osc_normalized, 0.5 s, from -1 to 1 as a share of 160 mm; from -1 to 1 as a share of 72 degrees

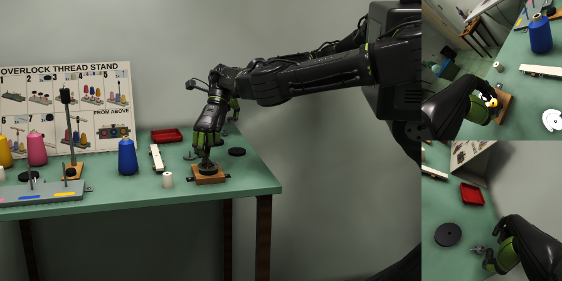R 518 -359 852, 9 -2 -100, 96 -25 9, 17, tips 17 25 107, 18 70 108, 6 44 74, -10 40 66, -22 39 60. L 522 -37 860, 1 0 -100, -25 -97 0, 17, tips 16 -31 124, 23 -62 125, 6 -63 125, -11 -42 56, -22 -42 51. Base. Camera 285 1137 1332, 17 -92 -34, -98 -18 -1

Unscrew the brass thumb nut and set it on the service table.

[0.000, 0.002, 0.001, 0.000, 0.000, 0.000, 0.63, 0.000, 0.000, 0.000, 0.000, 0.000, 0.000, 0.000, 0.000, 0.000, 0.000, 0.000, 0.000, 0.000, 0.000, 0.000, -0.003, 0.002, 0.040, 0.001, 0.000, 0.089, 0.95, -0.006, 0.035, 0.011, 0.004, -0.010, 0.006, 0.003, -0.012, 0.006, -0.004, -0.007, -0.004, 0.000, 0.000, 0.000, 0.000, 0.000, 0.000]
